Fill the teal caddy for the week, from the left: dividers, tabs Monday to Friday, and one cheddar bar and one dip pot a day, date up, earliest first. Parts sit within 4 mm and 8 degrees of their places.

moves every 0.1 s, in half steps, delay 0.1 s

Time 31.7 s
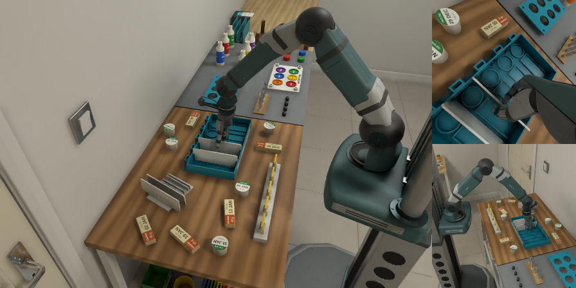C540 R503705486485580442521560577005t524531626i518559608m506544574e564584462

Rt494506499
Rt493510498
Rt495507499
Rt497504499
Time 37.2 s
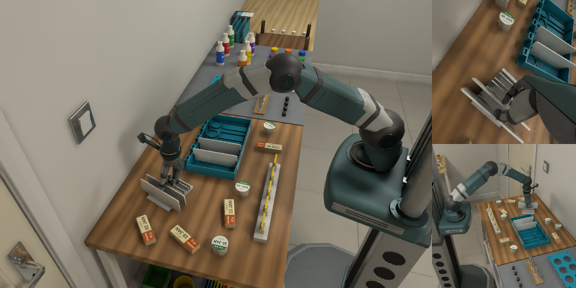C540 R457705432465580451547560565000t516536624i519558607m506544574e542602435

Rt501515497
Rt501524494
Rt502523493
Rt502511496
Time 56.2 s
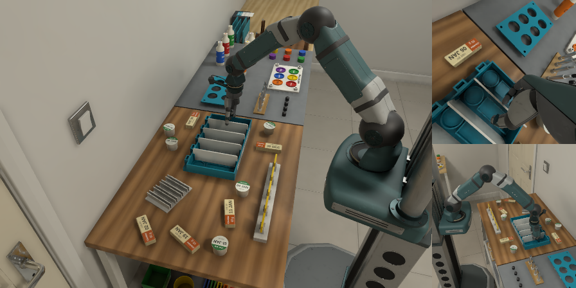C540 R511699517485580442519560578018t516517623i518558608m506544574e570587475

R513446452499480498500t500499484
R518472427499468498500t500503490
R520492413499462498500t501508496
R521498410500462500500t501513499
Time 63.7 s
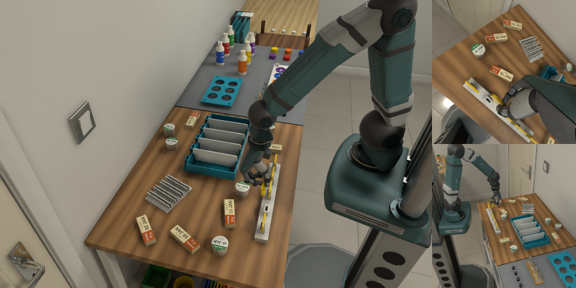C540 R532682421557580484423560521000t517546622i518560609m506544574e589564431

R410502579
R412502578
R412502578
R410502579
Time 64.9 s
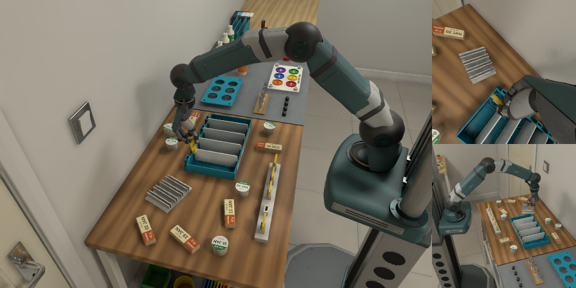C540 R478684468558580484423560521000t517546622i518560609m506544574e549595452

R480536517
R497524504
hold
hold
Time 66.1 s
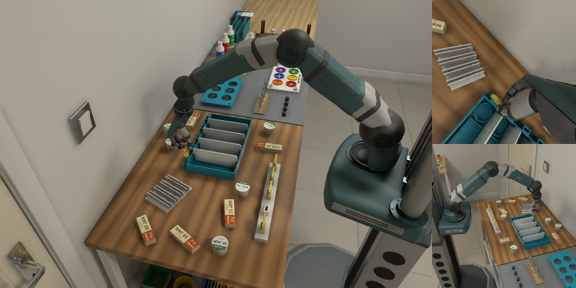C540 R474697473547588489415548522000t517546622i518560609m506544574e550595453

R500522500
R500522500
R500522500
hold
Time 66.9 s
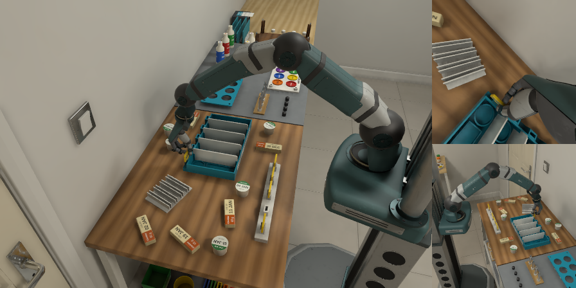C540 R474703473546588489415548522000t517546622i518560609m506544574e548597453

Rt507469505i500499500
Rt507467505i500501500
Rt500480502i500501500
Rt494506499
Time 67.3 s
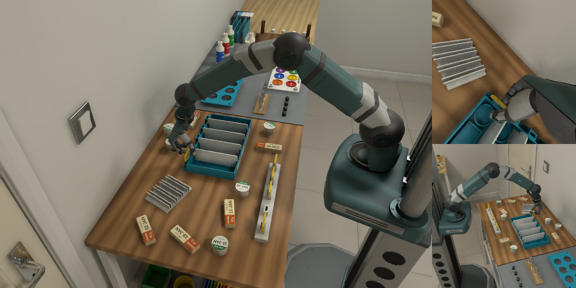C540 R474703473546588489415548522019t524518628i518560609m506544574e548597453

Rt493514499
Rt495515498
Rt498511498
Rt499507498
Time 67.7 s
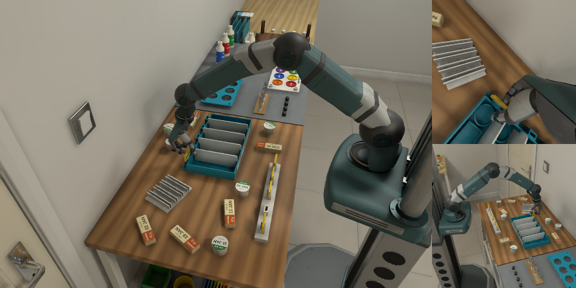C540 R474703473546588489415548522006t517531626i518560609m506544574e548597453

hold
hold
R500484500t500490500i500497499
R504468500t501485495
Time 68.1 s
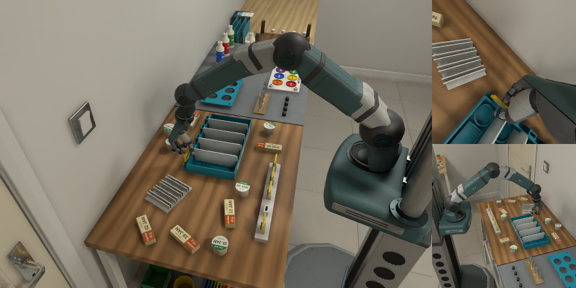C540 R474702473546588489415548522002t516534625i518560609m506544574e548596453

R532460497499500498500t500483487
R566462492498500496500t499487483
R593466487499500494500t499492487
R605474485499500494500t501507493
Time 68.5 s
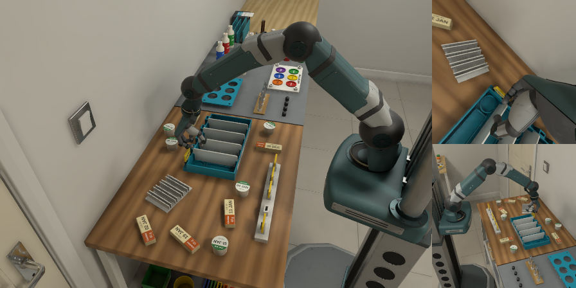C540 R486694471548587488416549522018t516517609i518558608m506543574e557586451

R610482485499502494500t501511498
R612488484498502492500t501511499
R614494485498500492500t501511499
R614498485498500492500t500505499i500498499
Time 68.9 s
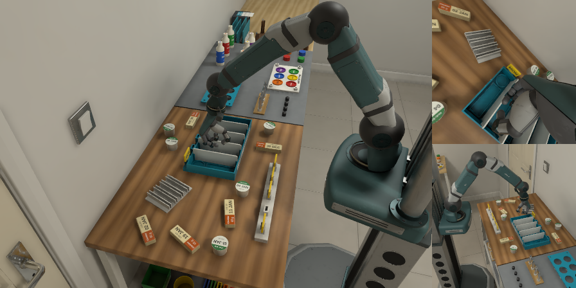C540 R509691468551585487418553522005t517530607i518558608m506543574e571575449

R612500486498500492500t500503497i501493496m500500498
R612500484498500492500t500502500i500499500m500501500
R612500484498500492500t500503501m500500501
R612500486496500493500m500500501
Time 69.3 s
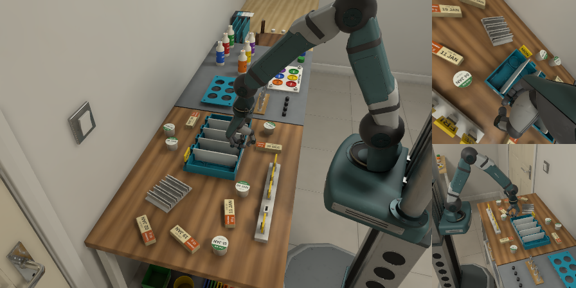C540 R532691465555583486420556522000t517535606i519556608m506544574e584567446

R608502486496500493500t501502498i501497498m500500499
R599506486496500493500t500501500i500501500m500500499
R568516491m500500501
R532526497m500500501
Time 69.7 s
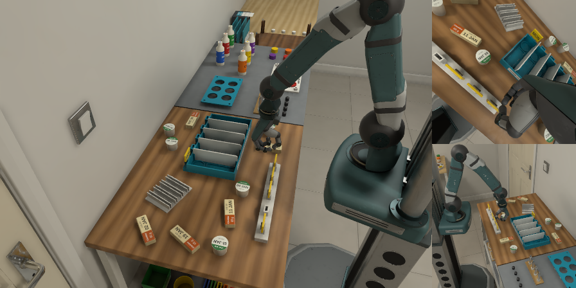C540 R552692462558580485422560521000t518536606i519556607m506544574e594564443

R507520501
R500508500
hold
hold
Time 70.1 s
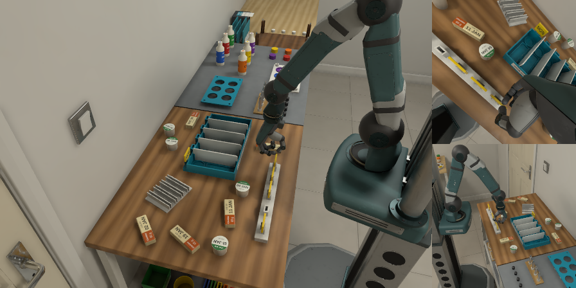C540 R553695462558580484423560521000t517536607i519557608m506544574e592564444

hold
Rt501500507
Rt501506506
Rt501506506
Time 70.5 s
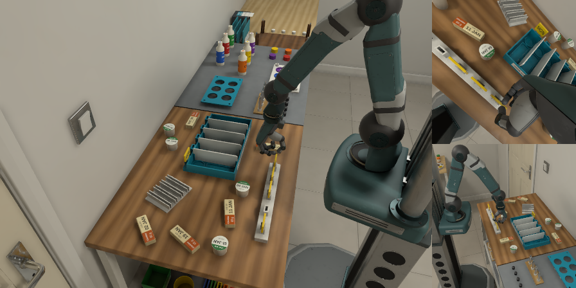C540 R553695462558580484423560521000t518537612i519557608m506544574e592564444

Rt500506505
Rt499502505
Rt499499505
Rt499498504
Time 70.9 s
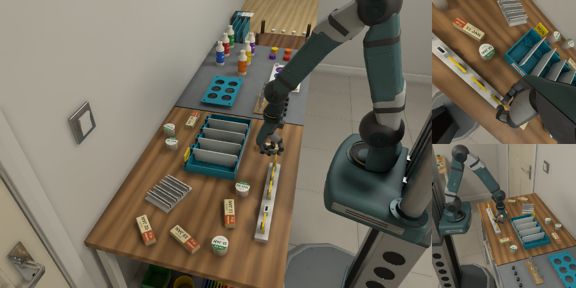C540 R553695462558580484423560521000t518542618i519557608m506544574e592564444

Rt499497503
Rt499498502
Rt500498502
Rt500498502
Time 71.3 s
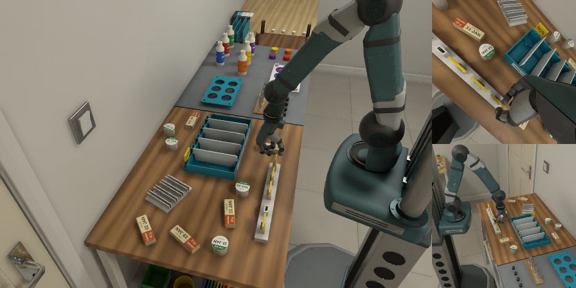C540 R553695462558580484423560521000t517538622i519557608m506544574e592564444

hold
hold
Rt499499501
Rt499499501
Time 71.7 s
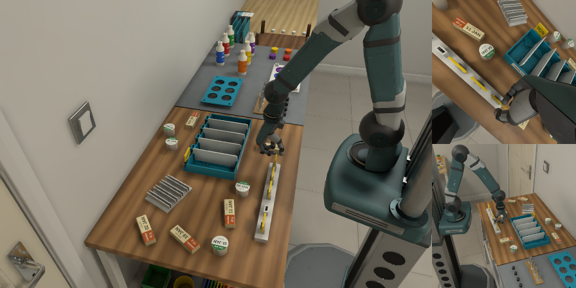C540 R553695462558580484423560521000t517537623i519557608m506544574e592564444

hold
Rt500499500
Rt500499500
R500502500
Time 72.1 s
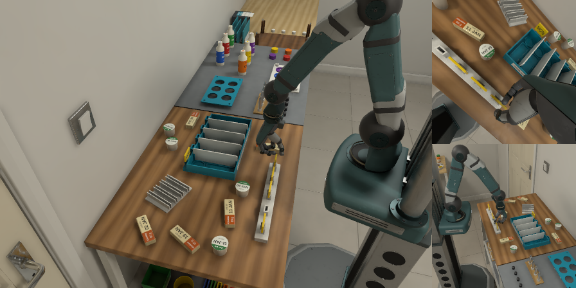C540 R553695462558580484423560521000t516535624i519557608m506544574e592564444

R499510503
R499520507
R497528508
R497530504
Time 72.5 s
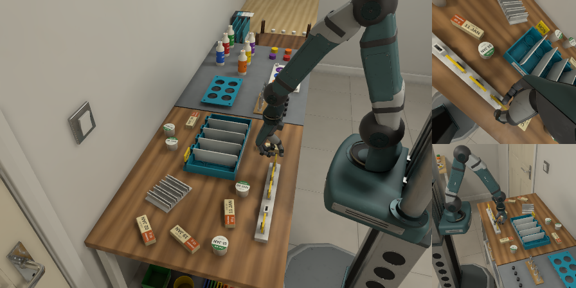C540 R552698463558580484423560521000t516535624i519557608m506544574e589566446

R500528500
R502522499
R503514501
hold
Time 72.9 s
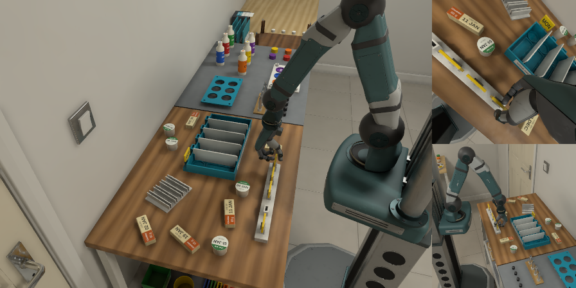C540 R552703463558580484423560521000t516535624i519557608m506544574e585567448

R500500500
hold
hold
Rt501485501
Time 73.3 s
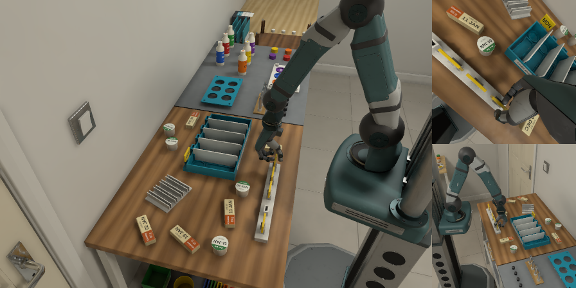C540 R552703463558580484423560521000t516535624i519557608m506544574e585567448

Rt500495501
Rt502516497
Rt501521496
hold
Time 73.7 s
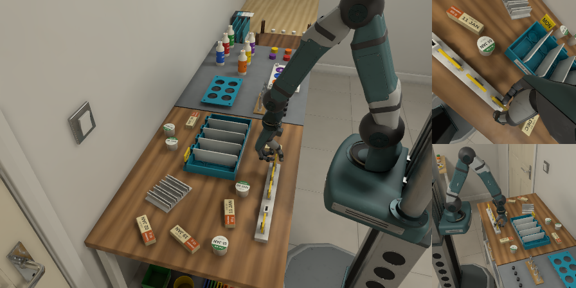C540 R552703463558580484423560521000t517542623i519557608m506544574e585567448

Rt501508498
Rt501510496
Rt502510496
hold
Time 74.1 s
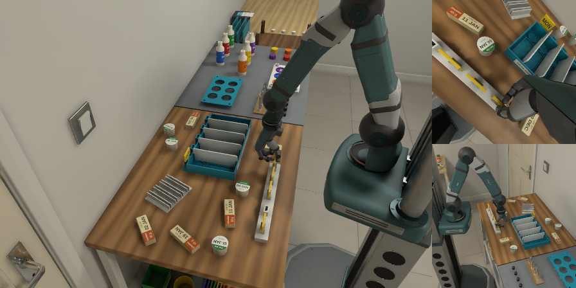C540 R552703463558580484423560521000t517545622i518559608m506544574e585567448

hold
R500488500
R498472501t502508497
R498454501
R498442501
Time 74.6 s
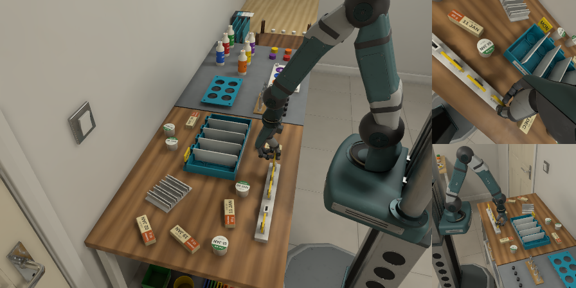C540 R552698463558580485423560521000t517545622i518559608m506544574e589565446

R496428500
R487422505
R456440514
R421468526
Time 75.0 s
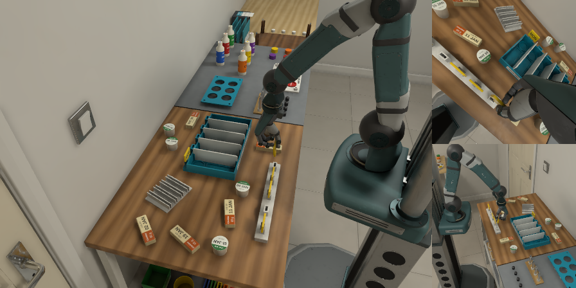C540 R549684464558580485422560521000t517545622i518559608m506544574e598562441

R398490533
R394500535
R396500534
R395500533
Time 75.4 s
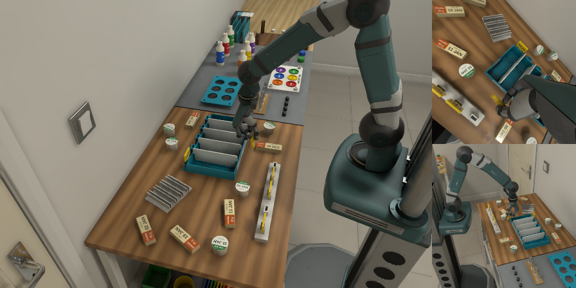C540 R527682471558580484423561521000t517545622i518559608m506544574e583568448

R395502533
R396502534
R396500534
R396500534501502502500
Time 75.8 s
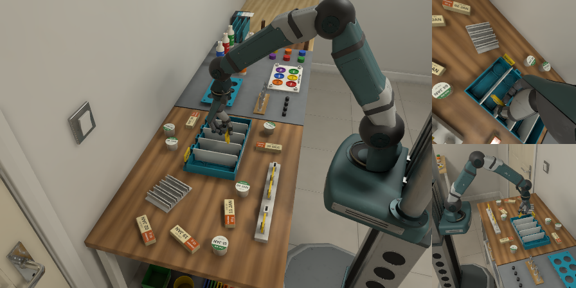C540 R505682478559580484423561521000t517545622i518559608m506544574e568578453

R395500533
R398502533
R406514531
R419526527
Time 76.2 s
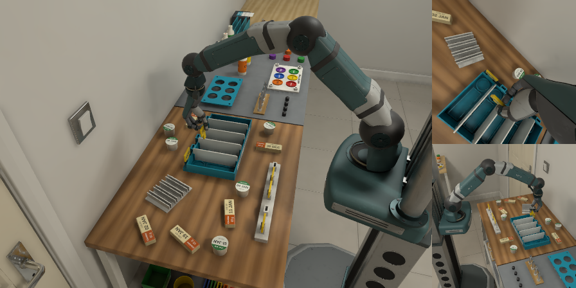C540 R485683485558580484423561521000t517545622i518559608m506544574e554592458

R449532515
R479532507
R496520502
hold
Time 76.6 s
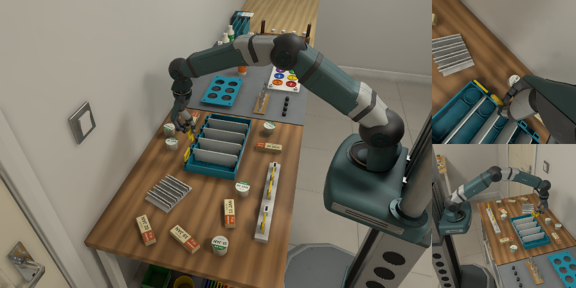C540 R478689487558580484423560521000t517545622i518559608m506544574e548601460

hold
hold
R503510501503500505500
R504522503505498509500
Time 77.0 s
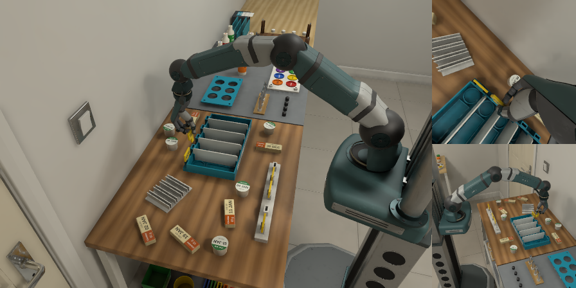C540 R478690487557581484422559522000t517545622i518559608m506544574e548600460

R506530503505496513500
R505532504506498515500
R504528503
R503522501502500504500
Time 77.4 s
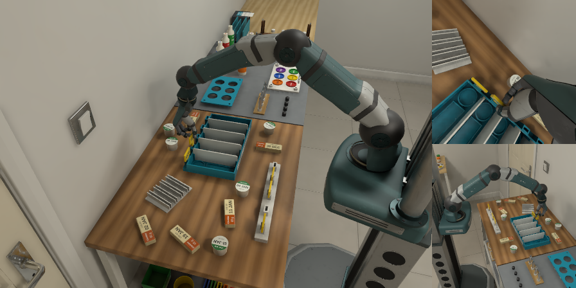C540 R479697488550586488417552523000t517545622i518559608m506544574e550597460

R501520502
R500520500
R500522500
R500520500
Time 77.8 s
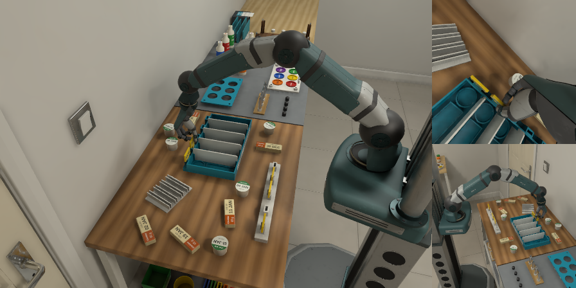C540 R479701488550586488417551522000t517545622i518559608m506544574e549599461

R500512500
hold
hold
Rt506490503i500499500
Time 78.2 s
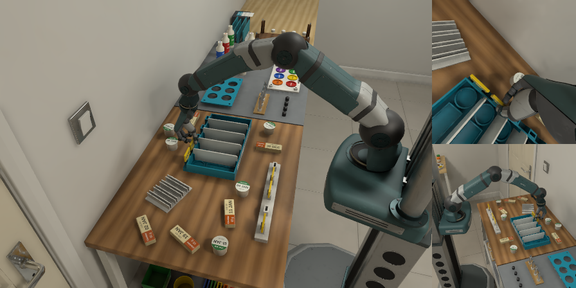C540 R479702488550586488417551523000t517545622i518559608m506544574e549600461

Rt507474505i500499500
Rt508470505i500501500
Rt500487502i500501500
Rt494507499
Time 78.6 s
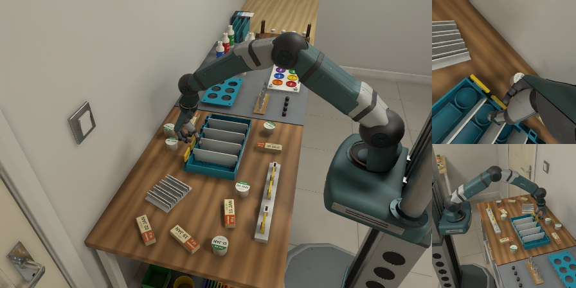C540 R479702488550586488417551523017t525519627i518560608m506544574e549600461

Rt492513498
Rt494512498
Rt497508498
hold
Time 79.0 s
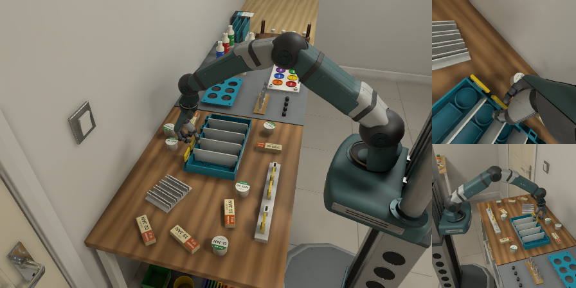C540 R479702488550586488417551523002t517534625i518560608m506544574e549600461

hold
R500484500t500488498i500498499
R503470496t501484491
R517462468499500498500t500482483
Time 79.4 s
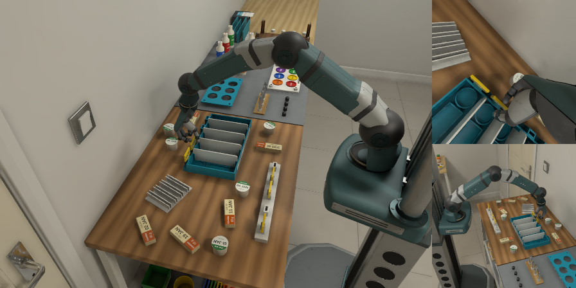C540 R479700488550586488417551523008t517528622i518558608m506544574e550598460

R537464438i500499500
R552468414499500498500t499497490
R559474406498500496500t500506496
R562482402t501513499
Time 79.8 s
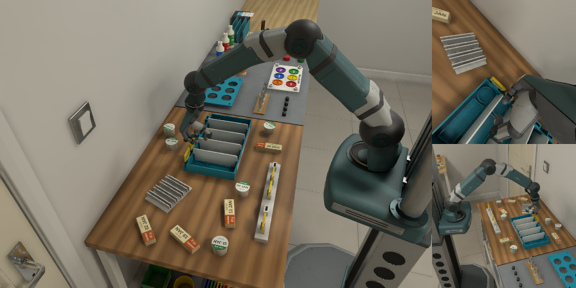C540 R488693472551585487418552522015t517520607i518558608m506544574e557586452

R561488400498500496500t501512500
R562492399497500495500t501511500
R562494399t500502499i500498499
R561498400498500496500t500502497i501493496m500500498
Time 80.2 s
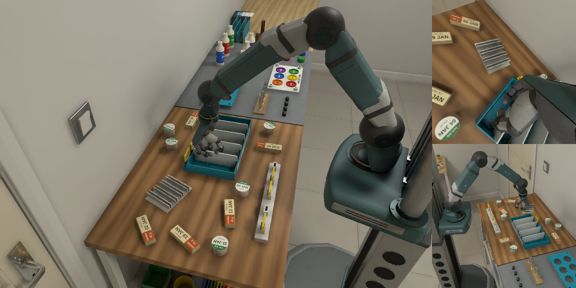C540 R501691452553584486419554521002t518533607i518557608m506544574e566576443

R561500400498502496500t500502500i500499500m499500500
R561500400497502495500i499502502m500500501
R562500399t500503501i499503502m500500501
R561500400498500496500t501503498i501497498m500500499
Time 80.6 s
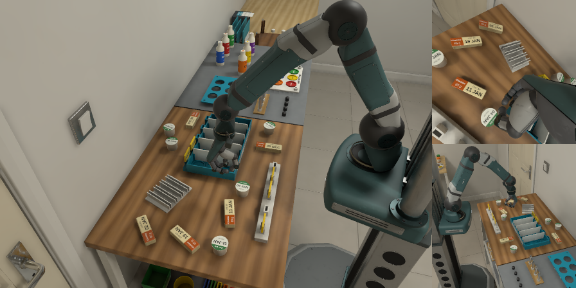C540 R514691431554583485420557521000t517535606i518556608m506543574e574571434

R561498400500500496500t500502500i500501500m500500499
R561498400500500496500m500500501
R561500400500500496500m500500501
R562502402500502496500
